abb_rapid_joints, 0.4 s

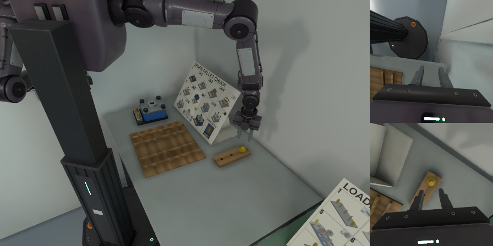R joints 36 87 -101 78 -25 8 -80, 204 -599 856, 0 0 -100, -22 -98 0, 38. L joints -43 -1 4 129 -34 -86 -14, 228 201 940, 0 0 -100, 70 71 0, 37. Torso joints 924. Base. Camera -671 -554 1590, 76 21 -61, 24 -97 -2
T_ROB_R: MoveAbsJ [35.8,87.0,-101.2,78.4,-25.1,8.2,-80.4], vmax, fine, tool0;
T_ROB_R: g_MoveTo 37.8;
T_ROB_L: MoveAbsJ [-43.0,-0.8,4.1,129.4,-34.2,-85.7,-14.0], vmax, fine, tool0;
T_ROB_L: g_MoveTo 36.7;
Set_torso [924.2];
Set_base [0.0,0.0,0.0];

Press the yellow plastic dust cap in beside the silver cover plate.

T_ROB_R: MoveAbsJ [33.3,81.5,-101.6,71.9,-21.9,9.8,-74.5], vmax, fine, tool0;
T_ROB_L: MoveAbsJ [-43.1,-0.8,4.2,129.5,-34.3,-85.6,-14.0], vmax, fine, tool0;
Set_base [0.1,0.0,0.0];
